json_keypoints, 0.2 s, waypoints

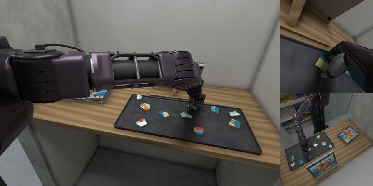R 448 -634 838, 2 -2 -100, 75 -66 2, 24, tips 13 14 105, 13 65 106, 5 36 62, -8 33 56, -17 33 50. Base. Camera -230 -351 1307, 87 -1 -50, -1 -100 0
{"arm": {"points": [446.1, -631.8, 958.4, 431.9, -619.0, 837.9, 464.6, -648.1, 838.9], "thumb": [12.7, 14.1, 104.6], "index": [12.7, 64.6, 105.6], "middle": [5.0, 36.4, 62.2], "ring": [-8.0, 33.4, 55.5], "little": [-17.5, 33.3, 50.2]}, "base": [0.0, 0.0, 0.000]}

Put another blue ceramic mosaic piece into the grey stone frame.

{"arm": {"points": [446.1, -631.9, 958.6, 434.2, -621.2, 838.2, 462.4, -646.3, 839.1], "thumb": [12.7, 18.1, 104.6], "index": [12.7, 58.6, 105.6], "middle": [5.0, 36.4, 61.8], "ring": [-8.0, 33.4, 54.9], "little": [-17.3, 33.3, 50.3]}, "base": [0.2, -0.1, 0.000]}
